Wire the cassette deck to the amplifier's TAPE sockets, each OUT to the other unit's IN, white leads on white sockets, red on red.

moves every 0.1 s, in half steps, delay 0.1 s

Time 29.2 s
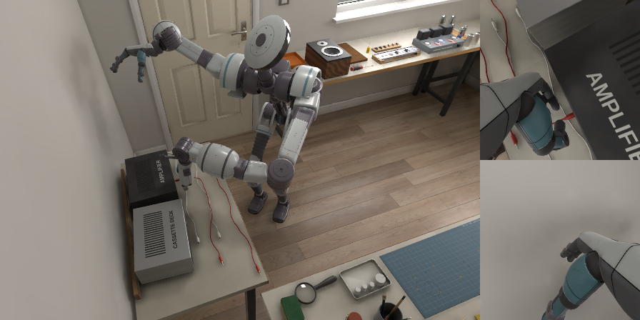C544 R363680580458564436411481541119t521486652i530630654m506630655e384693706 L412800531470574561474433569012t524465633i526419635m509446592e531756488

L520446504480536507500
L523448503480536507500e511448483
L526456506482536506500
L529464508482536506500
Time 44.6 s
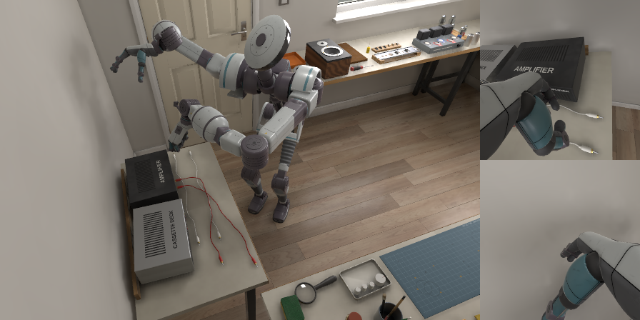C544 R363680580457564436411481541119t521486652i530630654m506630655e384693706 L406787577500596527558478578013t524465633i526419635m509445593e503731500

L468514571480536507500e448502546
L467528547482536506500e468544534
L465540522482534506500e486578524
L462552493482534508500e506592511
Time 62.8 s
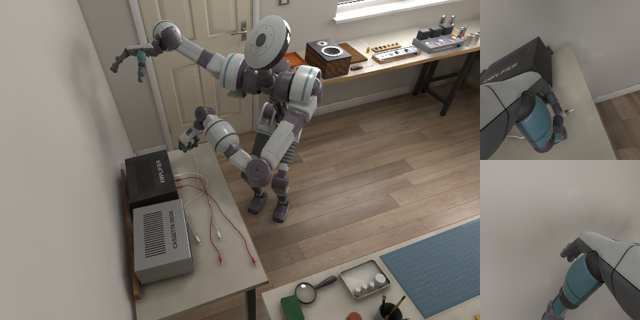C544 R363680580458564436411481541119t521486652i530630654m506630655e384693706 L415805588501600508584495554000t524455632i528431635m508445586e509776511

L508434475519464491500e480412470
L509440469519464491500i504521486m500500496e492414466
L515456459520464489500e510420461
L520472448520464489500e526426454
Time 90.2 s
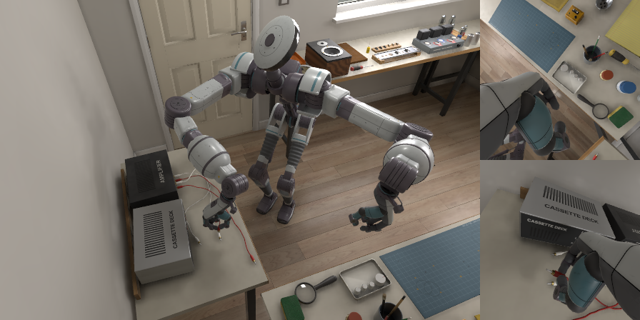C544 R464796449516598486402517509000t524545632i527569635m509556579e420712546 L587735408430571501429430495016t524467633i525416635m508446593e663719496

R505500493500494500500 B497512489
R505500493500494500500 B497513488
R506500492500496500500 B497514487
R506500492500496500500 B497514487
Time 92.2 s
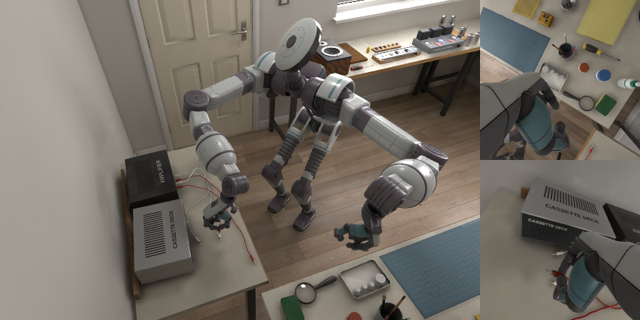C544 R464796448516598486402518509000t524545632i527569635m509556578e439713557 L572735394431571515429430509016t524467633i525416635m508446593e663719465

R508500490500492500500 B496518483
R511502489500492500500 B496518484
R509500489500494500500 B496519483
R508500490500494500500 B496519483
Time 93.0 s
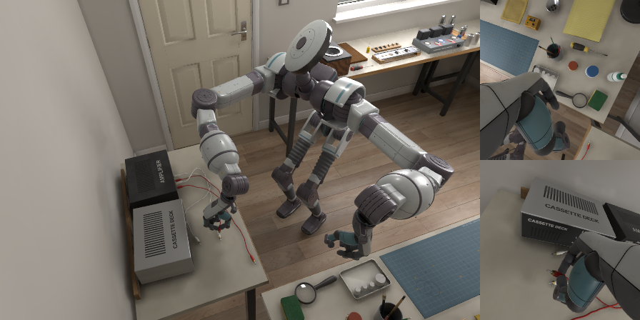C544 R464796448516598486402518509000t524545632i528569635m509556578e448713561 L563735388433571522430430516016t524467633i525416635m508446593e661719450

R508500490500494500500 B495519482
R509500489500494500500 B495519482
R509500489500492500500 B496519483
R508500492500492500500 B496519483
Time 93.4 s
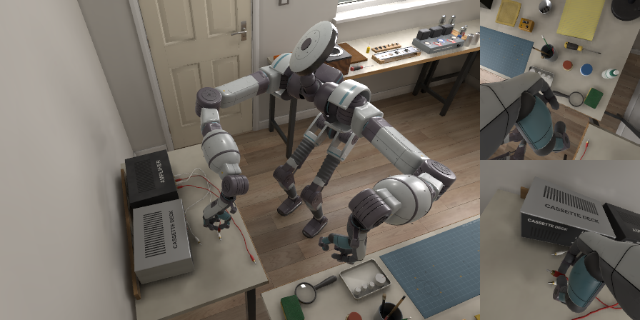C544 R464796449516598486402518509000t524545632i528569635m509556578e453713562 L559736385434571525431430519016t524467633i525416635m508446593e659719443

R506500490500494500500 B496518483
R509500489500494500500 B496518483
R508498490500494500500 B496518483
R508500490500492500500 B496519483
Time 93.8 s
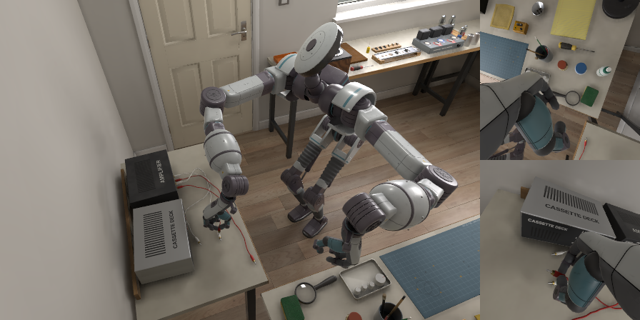C544 R464796448516598486402518509000t524545632i528569635m509556578e458713563 L554735383436571528432430522016t524467633i525416635m508446593e657719436

R506500490 B496518483
R506500490498494499500 B496518484
R506500492500494500500 B496518484
R506500492500492500500 B496518484
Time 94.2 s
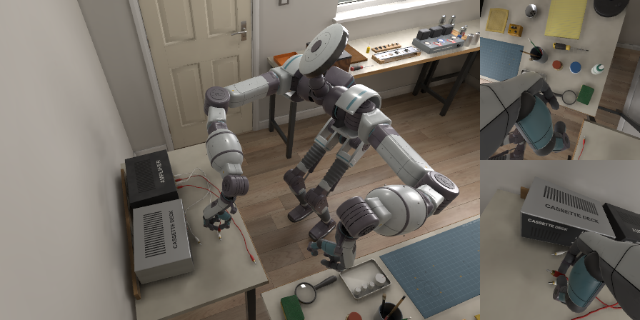C544 R464796448516598486402518509000t524545632i528569635m509556578e463713565 L549736381437571531433430526016t524467633i525416635m508446593e655719428

R508500490500494500500 B496517483
R508502490500494500500 B496517484
R508500490500494500500 B496517484
R506500490500494500500e504496495 B496517485
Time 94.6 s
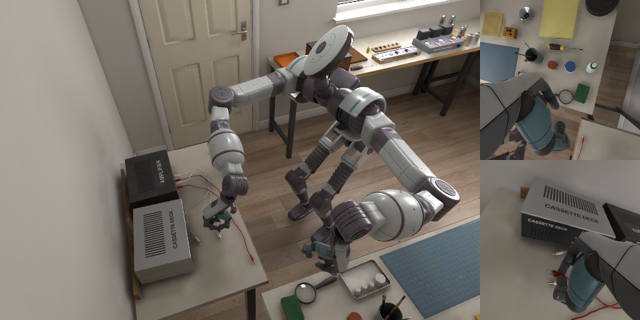C544 R464796449516598486402518509000t524545632i528569635m509556578e467714566 L545735379438571534435430529016t524467633i525416635m508446593e652719422

R508500490498494499500t504519492i505478483e502496494 B496517485
R508500492500494500500e503494497 B496516485
R508500492500494500500 B496516485
R504496491499494502500 B496516485
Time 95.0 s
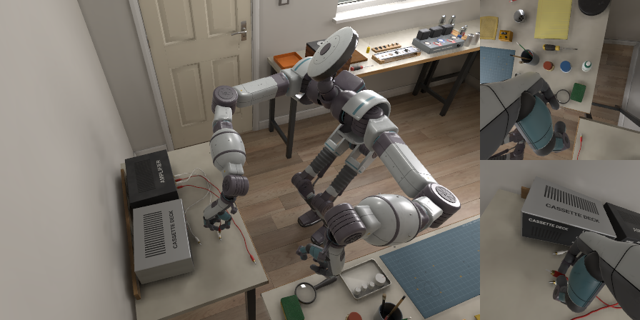C544 R464796448517598486402518509000t524545633i528569635m509556579e472713566 L540736377440571536436430531016t524467633i525416635m508446593e650719415

R505504493500494500500 B497515486
R506500492500494500500 B497515486
R506500492500494500500 B497515487
R506500492500494500500 B496515486
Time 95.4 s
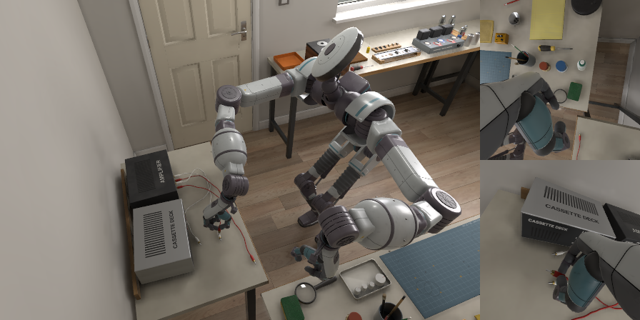C544 R464796448516598486402518509000t524545633i527569635m509556578e476713566 L536735376441571539437430534016t524467633i525416635m508446593e647718410

R508500492 B497514487
R507500494500496500500 B497513487
R505500493498496499500 B497513488
R503500493498494499500 B497513488
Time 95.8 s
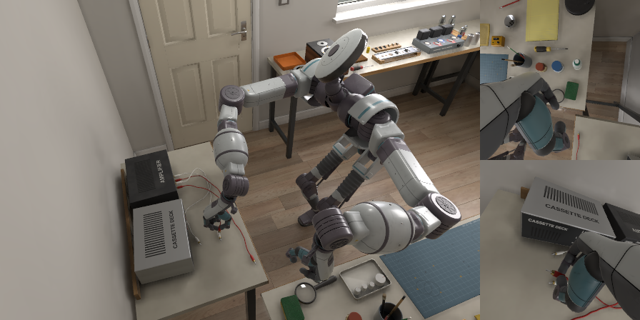C544 R464796449516598486402517509000t524545633i528569635m509556578e479714566 L532735375443571541439430536016t524467633i525416635m508446593e644718405

R505500493 B497512489
R507498494500496500500 B497512489
R505500493500496500500 B497511490
R505500493500496500500 B498511490
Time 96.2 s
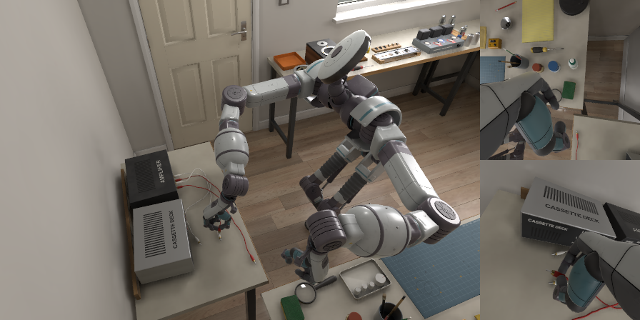C544 R464796449516598486402518509000t524545633i527569635m509556578e482714567 L529735374444571543440430538016t524467633i525416635m508446593e642718400

R505500493500496500500 B498511490
R504500495500496500500 B498510490
R502500494500496500500 B497510491
R504500495500496500500 B498509492
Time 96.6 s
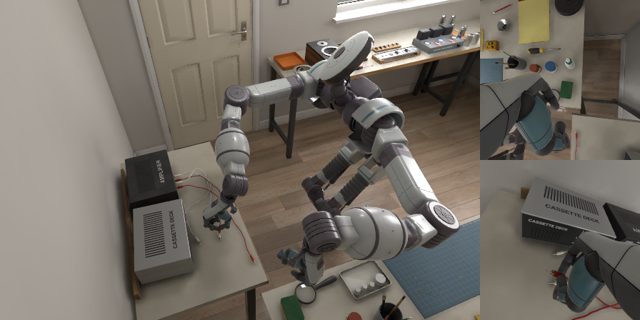C544 R464796448516598486402518509000t524545633i527569635m509556578e485714567 L526736374446571544441430540016t524467633i525416635m508446593e639718396

R503498497 B498509492
R503500497500498500500 B498508492
R502502496500498500500 B498508493
R502500496500496500500 B498507493
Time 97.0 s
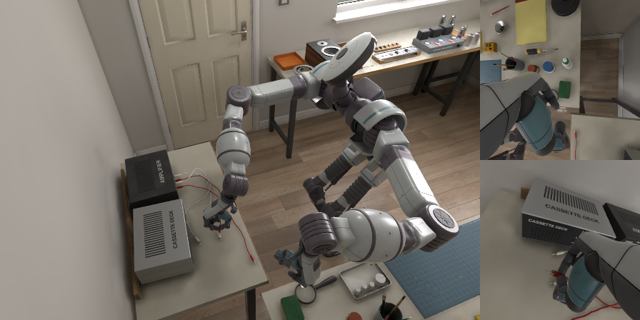C544 R464796449516598486402518509000t524545633i527569635m509556578e487714567 L523735373447571546442430541016t524467633i525416635m508446593e638718393

R502498496 B499506494
R502500496500498500500 B499506494
R503500497500498500500 B499506495
B498505495
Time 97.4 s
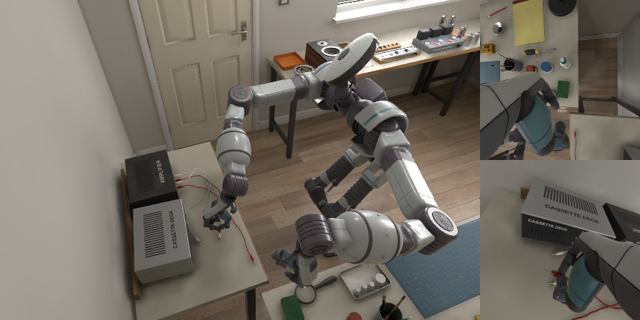C544 R464796449516598486402518509000t524545633i527569635m509556578e489714567 L521735373447571546443430542016t524467633i525416635m508446593e636718391

R503500497500498500500 B499504496
B499504497
R501500498 B499504497
hold
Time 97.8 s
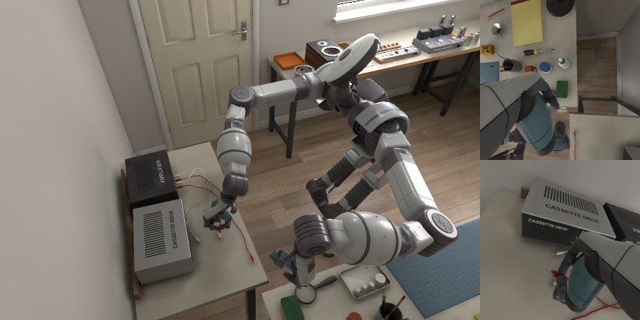C544 R464796449516598486402518509000t524545633i527569635m509556578e490715567 L520735373448571547443430543016t524467633i525416635m508446593e635718390

R501500498500498500500 B500502498
B500502498
hold
R501500498
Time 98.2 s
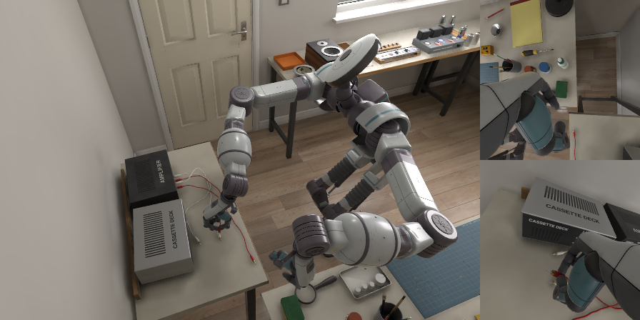C544 R464796449516598486402518509000t524545633i527569635m509556578e491715567 L519735373448571547443430543016t524467633i525416635m508446593e634718389

hold
hold
hold
R498502504499508497500
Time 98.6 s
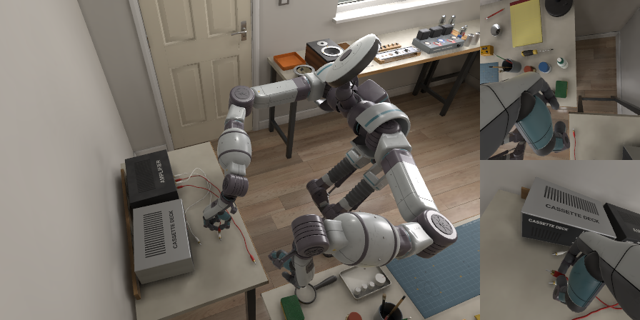C544 R464796448516598486402518509000t524545633i527569635m509556578e491715567 L519735373448571548443430543016t524467633i525416635m508446593e634718389

R497506507497516492500
R495510511495524487500
R496514514494528484500
R496516516492532484500
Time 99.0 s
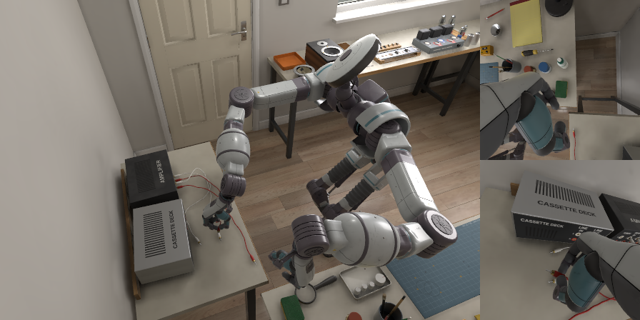C544 R463797450520596481405524520000t524545633i527569635m509556578e490717568 L519735373448571548443430543016t524467633i525416635m508446593e634718389

R496516516492536482500t504518492i505478482e496518509
R495514517492536482500
R495514517492536482500
R495516517492534482500
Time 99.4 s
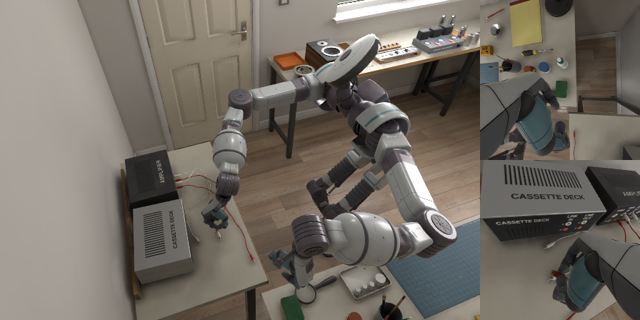C544 R463800453526592470416537540000t525545633i528569635m509556578e489721570 L519735373448571548443430543016t524467633i525416635m508446593e634718389

R495514517492534482500
R498516516492536482500
R496514516492536482500e496520516
R498516516492536482500
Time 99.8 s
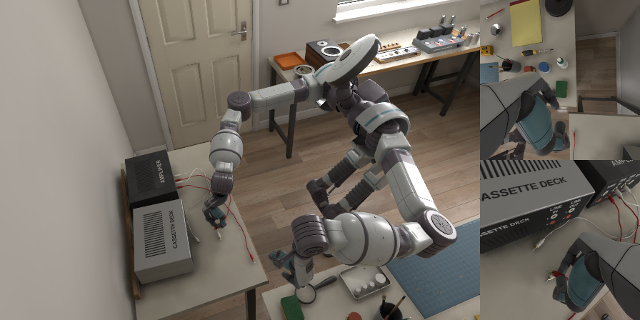C544 R462803455528586457434549557000t525545633i528569635m509556578e488726574 L519735373448571548443430543016t524467633i525416635m508446593e634718389

R497516518492534482500
R498516516492534482500
R497514518492534482500
R498516516492536482500
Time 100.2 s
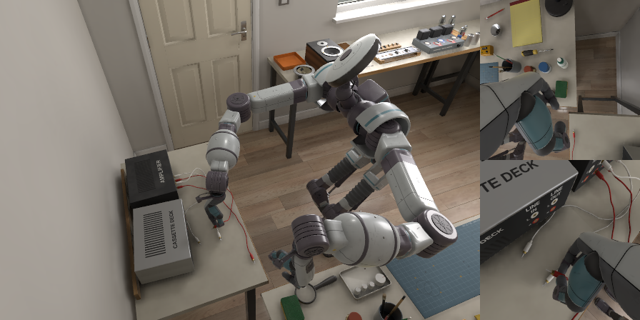C544 R462806458526580446456560567000t525545633i528569635m509556578e487731578 L519735373448571548443430543016t524467633i525416635m508446593e634718389

R498516516492536482500e496520526
R498516516494534484500
R498510514494530484500
R500510511495524487500
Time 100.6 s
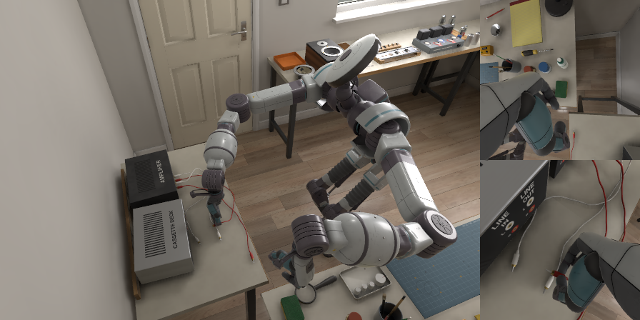C544 R461809461521574436481567571000t525545633i528569635m509556578e486736584 L519735373448571548443430543016t524467633i525416635m508446593e634718389

R498510510496518490500
R500506506498510495500
hold
R501498498
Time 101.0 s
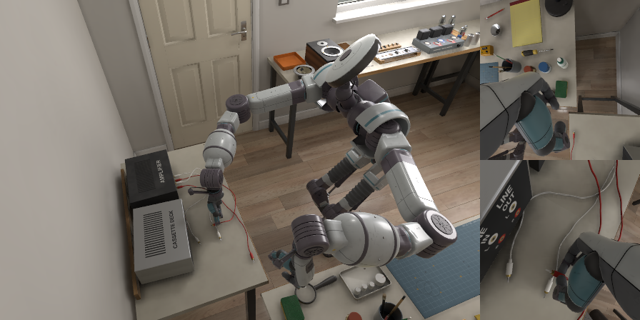C544 R461810463518571432493570571000t525545633i528569635m509556578e486739587 L519735373448571548443430543016t524467633i525416635m508446593e634718389

R501500498500500500500
hold
R487500499
R464498498499502502500
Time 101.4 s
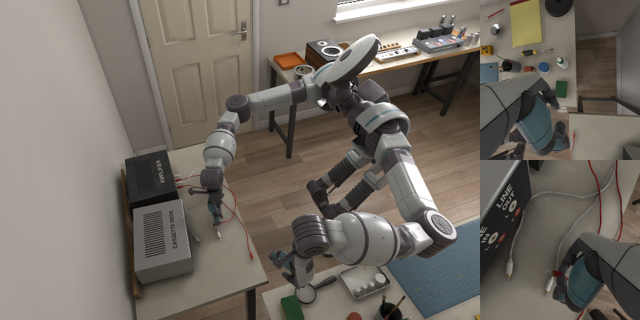C544 R461810463518571432493570571000t525545633i528569635m509556578e486739587 L519735373448571548443430543016t524467633i525416635m508446593e634718389

R439498496
R422500494499504502500e506494470
R418500494499504502500e508494466
R429500494e508494466
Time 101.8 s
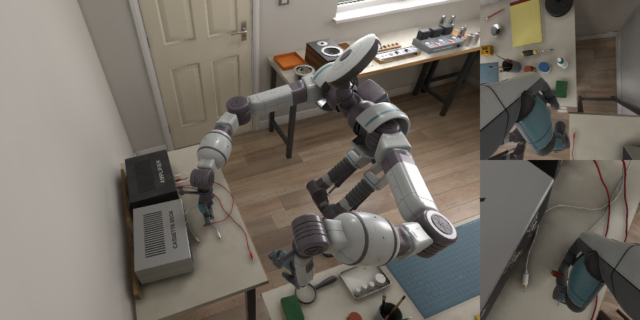C544 R448810462516571431494570571000t525545633i528569635m509556578e487739583 L519735373448571547443430543016t524467633i525416635m508446593e634718389

R445500497499502502500
R461500495
R474498496
R483500495
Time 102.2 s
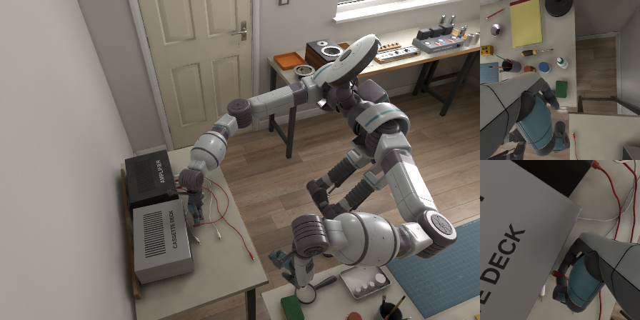C544 R437810461515570431494571571000t525545633i528569635m509556578e489739577 L519735373448571547443430543016t524467633i525416635m508446593e634719389

R487500495t504518493i505477481
R487500495499502502500
R490500498
R494500500
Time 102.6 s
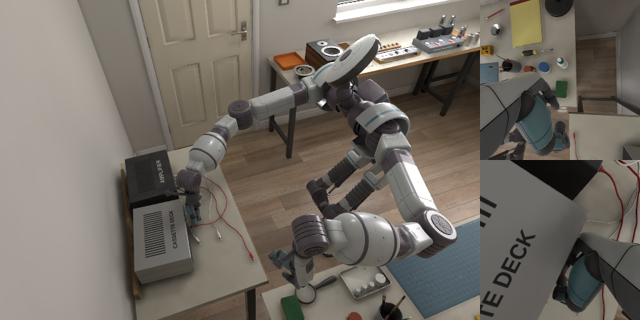C544 R435809460514570430494571570000t525545633i528569635m509556578e489739574 L519735373448571547443430543016t524467633i525416635m508446593e634719389

hold
hold
R493500497500506504500
R489500495501512509500
R485500494501514509500
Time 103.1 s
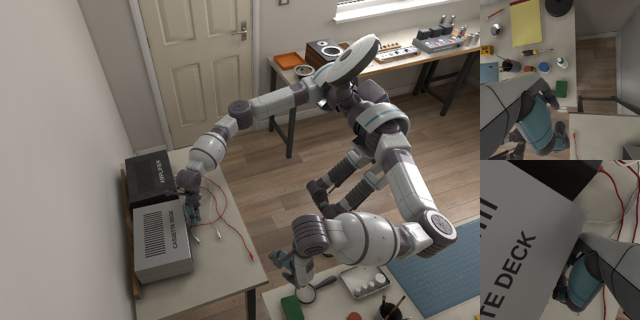C544 R434810460512570430495571570000t525545633i528569635m509556578e489739574 L519735373448571547443430543016t524467633i525416635m508446593e634719389

R484500496500512506500
R481500494500508504500
R478500495
R479500493499502502500
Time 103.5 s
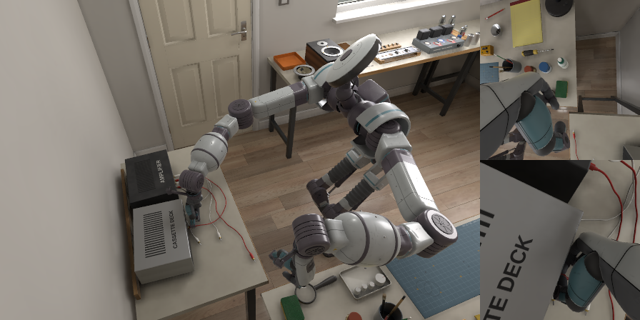C544 R433809459503571430497570571000t523546633i528569635m509556578e489738574 L520735373448571547443430543016t524467633i525416635m508446593e634719389

R483500493500502500500t504520488i504480487
R485500494500502500500
hold
hold
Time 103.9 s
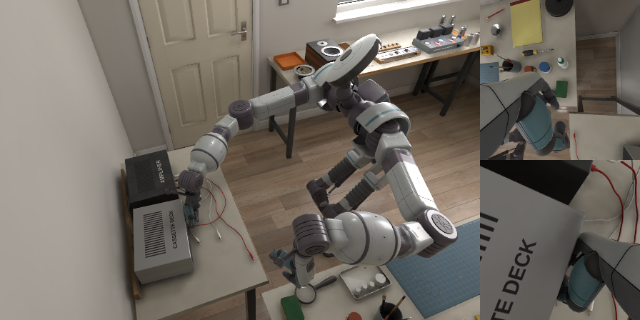C544 R431809459502571430498570571000t522546632i527570635m509556578e490738573 L520735373448571547443430543016t524467633i525416635m508446593e634719389

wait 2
R486500496500498500500
R484500496500496500500
R484500496500496500500
hold
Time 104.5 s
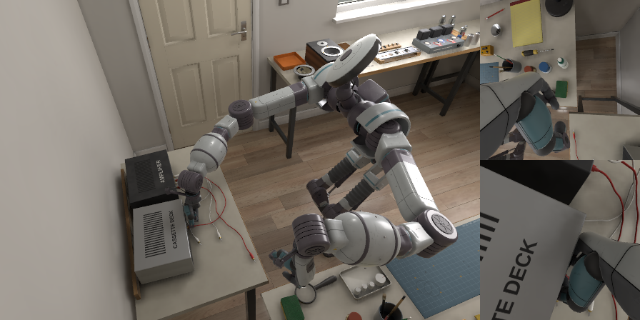C544 R431809459503571430497570571000t521547632i527570635m509556578e490739573 L520735373448571547443430543016t524467633i525416635m508446593e634719389

R490500498500496500500
R498500499
R502500501500496500500
R504500502500496500500
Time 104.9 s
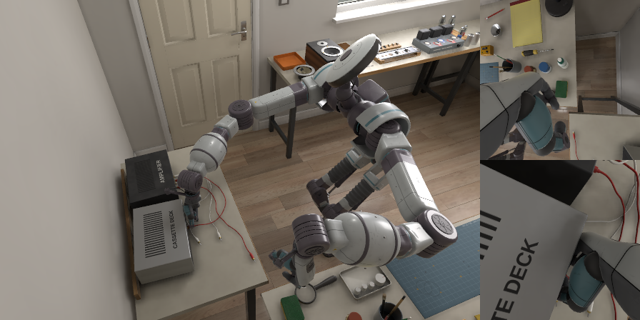C544 R431809459504571430496571571000t521546632i527570635m509556578e489739574 L519735373448571547443430543016t524467633i525416635m508446593e634718389

R504500502
hold
hold
Rt503515492i503484491
R500500500t501505497i501494497
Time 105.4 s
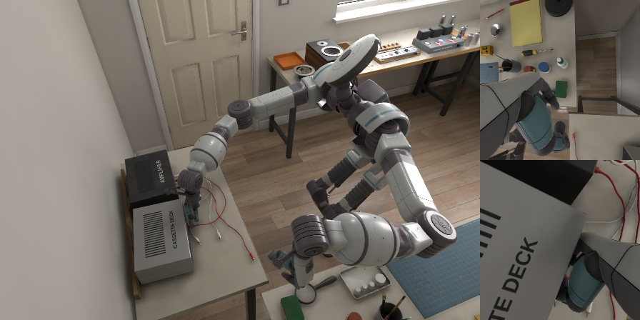C544 R431809459505571430495571571000t523546632i528569635m509556578e489739574 L519735373448571548443430543016t524467633i525416635m508446593e634719389

R498500499t500499500i500500501
Ri500501500
Rt501500500
R501500498t501500500i500501499
R502498501t501497500i500502500
R503496503t501492501i499508500m500499504e497492503
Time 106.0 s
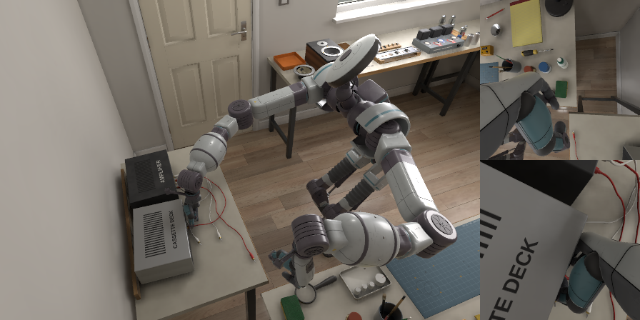C544 R431809459505571430495571571000t522544633i527571636m509556578e489739574 L519735373448571547443430543016t524467633i525416635m508446593e634719389

R505490513t501489501i498511499m500498508e492484518
R509480521500498500500t501494500i499508499m500498509e488486528
R511474526502496501500i500503500m500500509e488486534
R510470524502494501500
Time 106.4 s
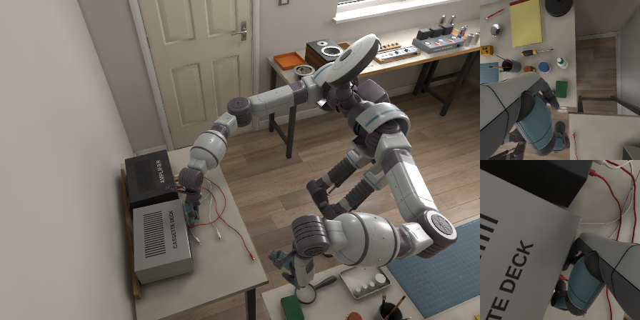C544 R432807462505571430495570571013t524535633i526582635m509554586e488736578 L519736373448571548443430543016t524467633i525416635m508446593e634718389

R510464517504488506500i500499500m500501504
R513458510505478509500m500500502
R518448508508470512500
R521442507510468513500
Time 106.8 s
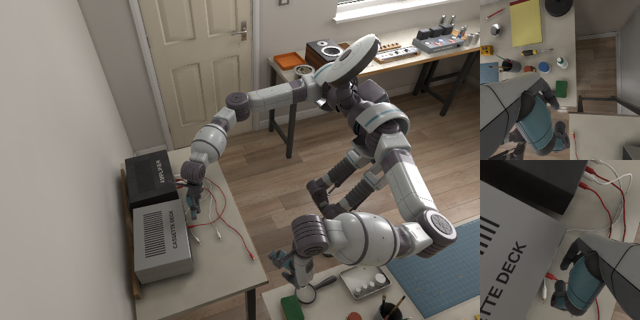C544 R435800465508573432486568572013t524535633i526581635m509555592e486732583 L519735373448571548443430543016t524467633i525416635m508446593e634718389

R523438507511466515500e495448511
R527446503511464515500e498450510
R530456495509464515500e499458502
R537468485509466515500
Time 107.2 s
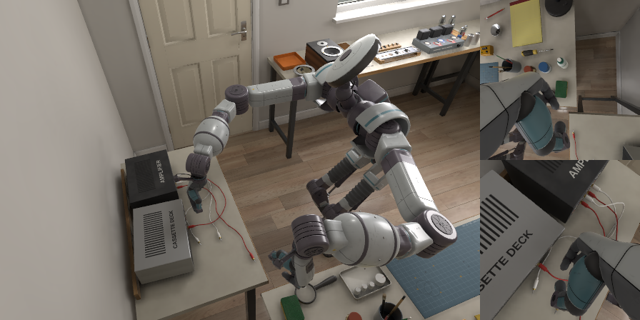C544 R440789467515579440462561570012t524535633i526581635m509554593e485723586 L519735373448571548443430543016t524467633i525416635m508446593e634718389

R545482475511466515500
R553492466511464515500
R556498460509464515500
R556500458508466516500
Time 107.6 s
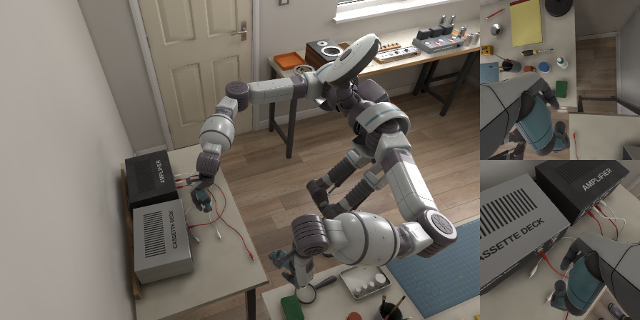C544 R449785463520585451440550562012t524535633i526581635m509554593e486718583 L519735373448571548443430543016t524467633i525416635m508446593e634718389

R556500460508466516500e509478467
R557502461511466515500
R557500461511464515500
R558502459509464515500
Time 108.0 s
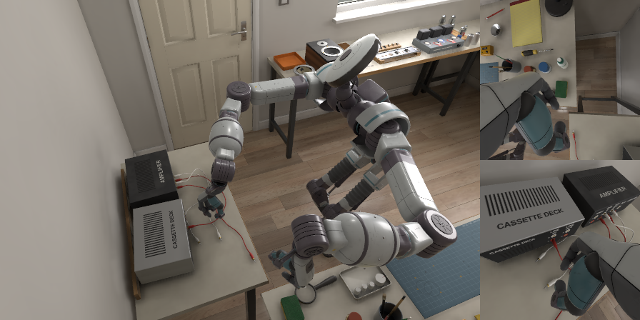C544 R460785455521590462421539548012t524535633i526581635m509554593e488714576 L519735373448571548443430543016t524467633i525416635m508446593e634718389

R558500459508466516500
R558502459508466516500e515480463
R557502461509466515500e517478459
R558502459509466515500
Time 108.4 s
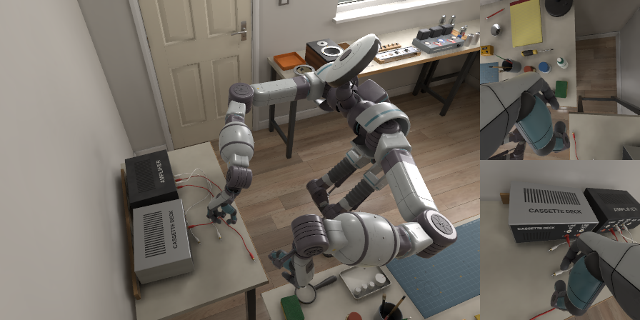C544 R472786447519595473408526529012t524535633i526581635m509554593e490711568 L519735373448571548443430543016t524467633i525416635m508446593e634718389

R557506461511466515500
R557510463510464517500
R551520467509464515500e513514469
R545530471509466515500e509538473
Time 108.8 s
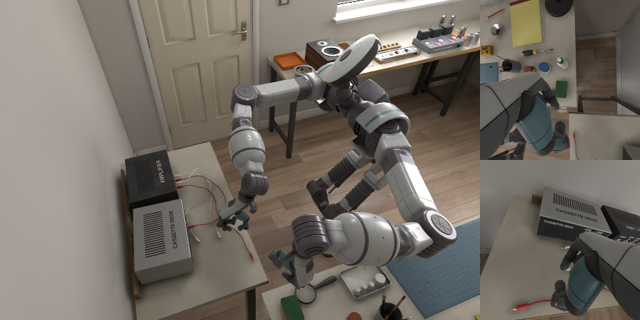C544 R483787440513598485401515507012t524535633i526581635m509554593e494709559 L519735373448571548443430543016t524467633i525416635m508446593e634718389

R539544475509466515500e505560483
R533550477508466516500e504576484
R530554480506466516500e504576491
R529554482507468514500e506570492
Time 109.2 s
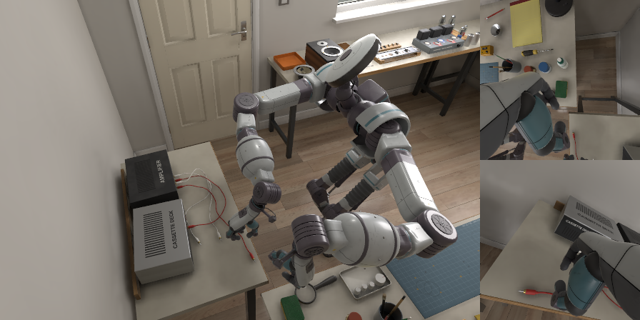C544 R490794435505600494401504484012t524535633i526581635m509554593e496719555 L519735373448571547443430543016t524467633i525416635m508446593e634718389

R521542485506474511500e506562496
R515532489505482509500e506554496
R509518495e503536503
R503508499
